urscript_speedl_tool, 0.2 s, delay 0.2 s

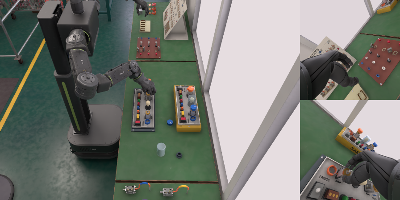R -2 1029 1008, -2 100 0, 98 2 -21, 24, tips 13 20 105, 20 56 106, 5 58 105, -8 35 51, -18 34 46. L -49 900 1656, 0 100 0, -96 0 26, 36, tips 13 -15 105, 20 -64 106, 6 -64 105, -9 -34 55, -18 -33 50. Base. Camera 1090, 0 74 68, 100 -1 0

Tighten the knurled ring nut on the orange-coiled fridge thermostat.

speedl(in_tool([0.006, 0.003, -0.002, -0.01, -0.02, -1.88]), a=5) # right
rq_move(156) # right
set_thumb([0.000, 0.000, 0.000]) # right
set_index([0.000, -0.006, -0.001]) # right
set_middle([0.000, 0.000, 0.000]) # right
set_ring([0.000, -0.005, 0.006]) # right
set_little([0.000, -0.005, 0.006]) # right
speedl(in_tool([0.000, -0.002, 0.001, 0.00, 0.00, 0.00]), a=5) # left
rq_move(139) # left
set_thumb([0.000, 0.000, 0.000]) # left
set_index([0.000, 0.000, 0.000]) # left
set_middle([0.000, 0.000, 0.000]) # left
set_ring([0.000, 0.000, 0.000]) # left
set_little([0.000, 0.000, 0.000]) # left
set_base([0.000, 0.000, 0.00])
